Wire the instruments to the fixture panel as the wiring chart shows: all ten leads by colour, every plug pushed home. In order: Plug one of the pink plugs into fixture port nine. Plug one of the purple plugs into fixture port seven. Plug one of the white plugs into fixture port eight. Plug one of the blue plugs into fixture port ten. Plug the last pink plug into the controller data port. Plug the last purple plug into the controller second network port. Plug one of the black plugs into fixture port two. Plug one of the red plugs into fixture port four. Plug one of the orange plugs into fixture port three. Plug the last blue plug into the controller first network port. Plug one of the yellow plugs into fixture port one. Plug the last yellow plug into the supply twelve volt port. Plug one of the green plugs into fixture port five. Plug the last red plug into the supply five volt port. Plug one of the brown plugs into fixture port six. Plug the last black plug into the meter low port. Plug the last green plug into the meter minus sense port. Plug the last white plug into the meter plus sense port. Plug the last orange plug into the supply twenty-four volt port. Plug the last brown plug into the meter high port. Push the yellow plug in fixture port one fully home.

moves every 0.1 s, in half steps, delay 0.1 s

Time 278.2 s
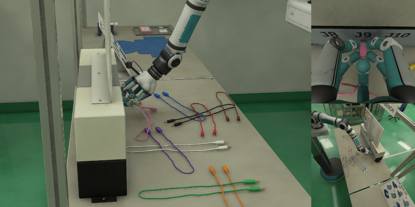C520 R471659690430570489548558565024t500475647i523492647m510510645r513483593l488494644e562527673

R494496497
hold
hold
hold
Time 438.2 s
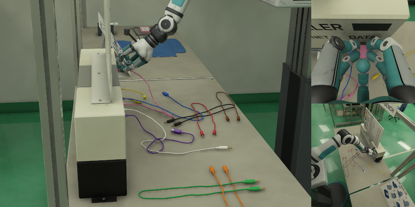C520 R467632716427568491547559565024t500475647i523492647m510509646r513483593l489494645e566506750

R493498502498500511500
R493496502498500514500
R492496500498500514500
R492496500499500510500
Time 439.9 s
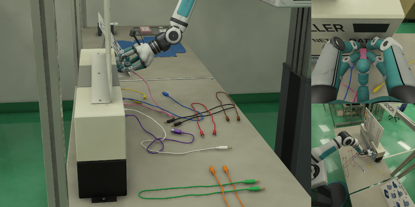C520 R465631715415551489534570564023t500477646i523493646m510510646r513483593l488494644e565512748

Rm490489491l513506491
hold
Rt500497501i501499501
Rt500497502i502498502m489489491
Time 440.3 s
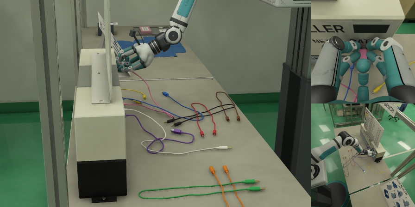C520 R465631715415551489533570563023t500477645i522494646m510510646r513483593l489494644e565513748

Rt500496503i503496503l512507492
Ri504495503
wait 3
R496496502500500503500
R494494500499500504500
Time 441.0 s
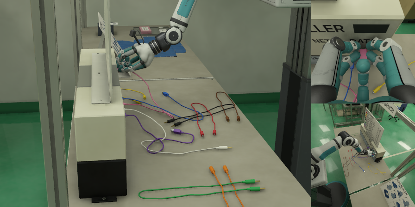C520 R465631715414551489533570563022t500478646i522493647m510510646r513483593l489494644e565513748

R493496502499500504500
R493498502499500504500
R493498502499500504500
hold
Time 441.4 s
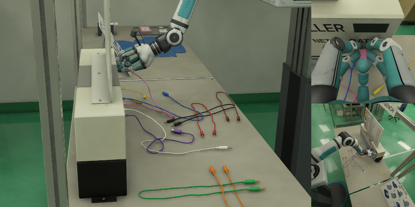C520 R465631715413548489531571563023t500477646i522493647m510510646r513483593l489494644e565514748

hold
Rt500508501i493502500
Rt500508502
Rt500508502i493502500
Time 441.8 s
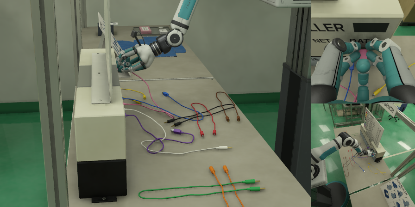C520 R465632715413547488530571563020t500481647i519494647m510510646r513483593l489494644e565514748

Rt500511499i494502499
R493496505t500510497i498501500
Rt500507495i501500500
hold
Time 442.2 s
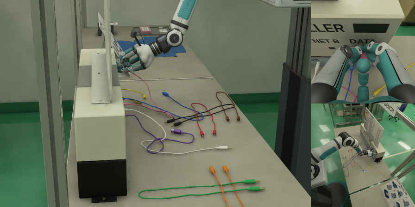C520 R464632715413547488530571563014t500491647i514496647m510510646r513483593l488495644e565514748

Rt500491500
Rt500489500
Rt500488502
Rt500497501
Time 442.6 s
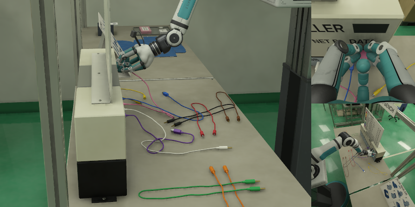C520 R464632715413548489531571563019t500483645i515495647m510510646r513483593l489495644e565514748

R496496502500500503500t500502501
Rt500506501
hold
Rt500501500
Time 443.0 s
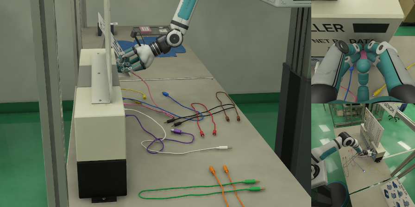C520 R464632715412547489530571563018t500485647i515495647m510510646r513483593l489495644e565514748

Rt500498500
hold
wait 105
R496494499
R494494497
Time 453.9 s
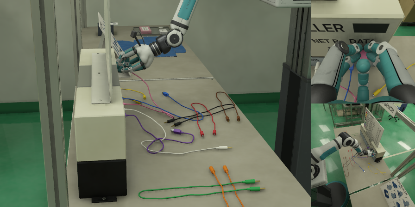C520 R464632715412547489530571563018t500484647i515495647m510510646r513483593l489495644e565514748

R493494499499500504500
R490494499
hold
hold
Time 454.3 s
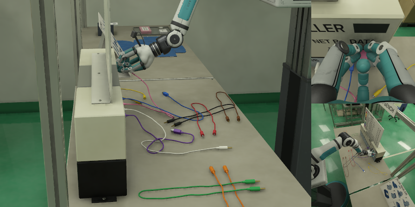C520 R464632715412546489529572563018t500485646i515495647m510510646r513483593l489495644e565515748

Rt500499500
hold
Rt500500499
R493494499
R494494500
R497496500
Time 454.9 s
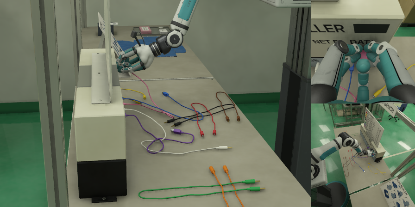C520 R464631715412546489529572563018t500484645i515495647m510510646r513483593l489495643e565515748

R500496503
R501498501
hold
R501496501
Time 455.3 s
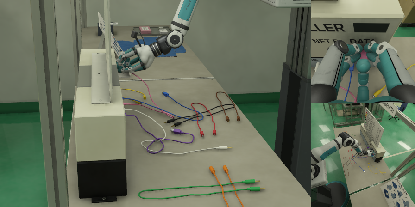C520 R464632715412546489529572563018t500484645i515495647m510510646r513483593l489495644e565515748

hold
hold
hold
hold
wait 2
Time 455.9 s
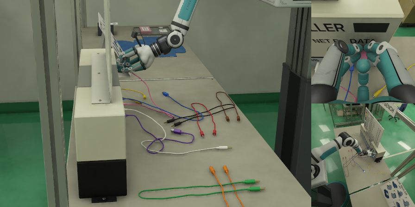C520 R464632715412546489529572563018t500484645i515495647m510510646r513483593l489495644e565515748

hold
Rt500495501i504499500m494494495l505503496
Rm504506500l493498500
hold
Rm505505500l493498500
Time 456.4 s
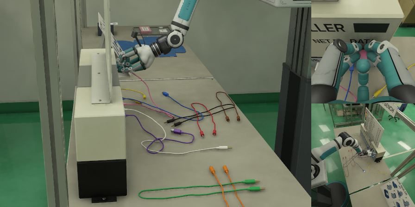C520 R464631715412545489529572563022t500481646i518494647m512512646r513483593l486494643e565515748

Rt500498501i501499500m503504500l493498499
Rm501501500l496498499
Rm499499500l498499500
R500498503
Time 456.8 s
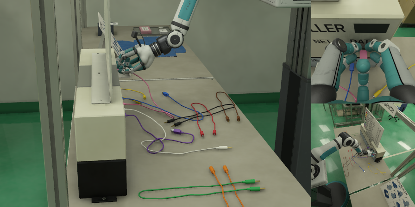C520 R464631715412545488529572563025t500481646i519494646m515516646r513483593l479491643e565515748

hold
hold
R506498503500500494500
R512498505501502490500
R519498506502502483500
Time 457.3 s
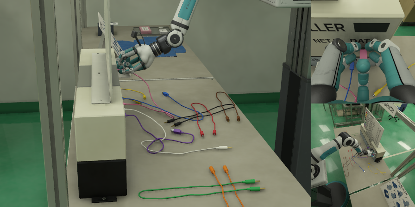C520 R465632715413548489531571563026t500480647i519494647m514515646r513483593l479491643e565514748

R521498506502500480500m499501501l501501502
R519498506502500483500m498501501l503502502
R516500506502500486500
Rl501501502
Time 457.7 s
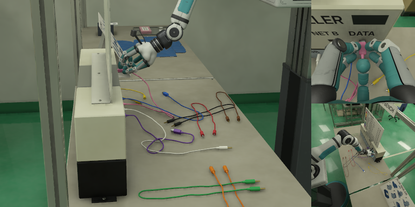C520 R469632716419558490540566564026t500479647i519494647m513516647r513483593l480493645e566509748

hold
Rl500501501
hold
R503498503
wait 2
R504498504
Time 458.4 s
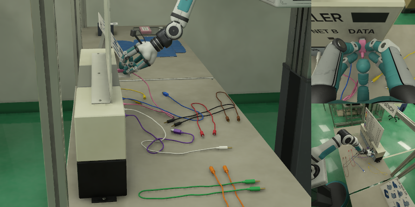C520 R469632716421560490541565564026t500479647i519494647m512516647r513483593l481494646e566507749

hold
hold
hold
Rt500496500i504499500m494492498l509503498
hold
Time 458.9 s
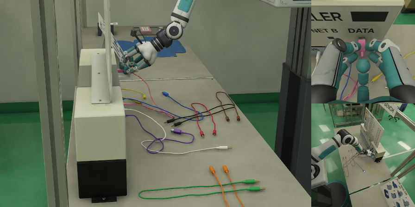C520 R470632717421560490541565564025t500478647i520493647m511514646r513483593l482494646e566507749

Rm493492497l509503497
Rm493491495l510503496
Rm493491494l510503495
Rm493491494l510503495
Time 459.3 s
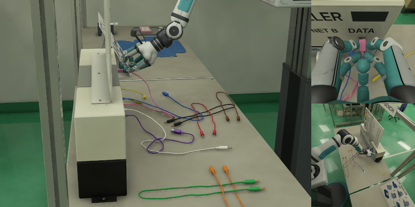C520 R470632717421560490541564564020t500475647i523493647m505506644r513483593l490496645e566507749

R500496503m492491493l511504494
hold
hold
R496496502
R490494502
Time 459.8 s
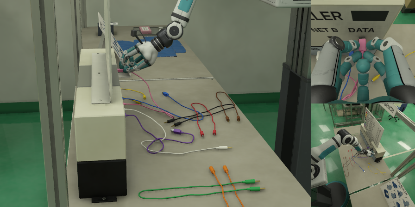C520 R470632717421560490541564564020t500475647i523493647m505506644r513483593l491496645e566507749

R486492501
R484492499
R482490499
R482490499
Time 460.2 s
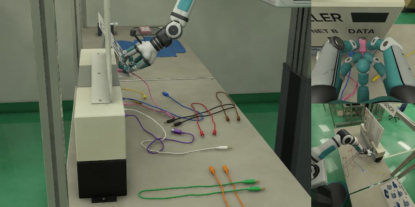C520 R469632716421561490542564565021t500475647i523493647m504508644r513483593l489498646e566508749

R482490499m494488492
Rl514500493
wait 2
R482490499
R477490498
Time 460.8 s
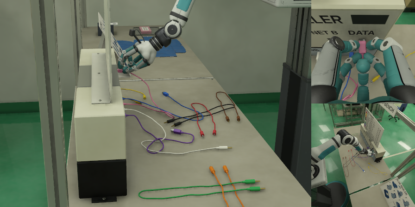C520 R469632716422561490542564565021t500475647i523493647m503510645r513483593l488500646e566508749

R474488498
R473488497
hold
R477492498
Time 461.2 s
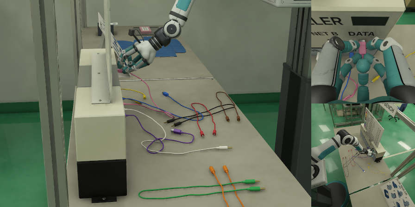C520 R468632716422562490542563565023t500475647i523493647m502512645r513483593l487502646e566508749

R482494499
R487496499
hold
hold
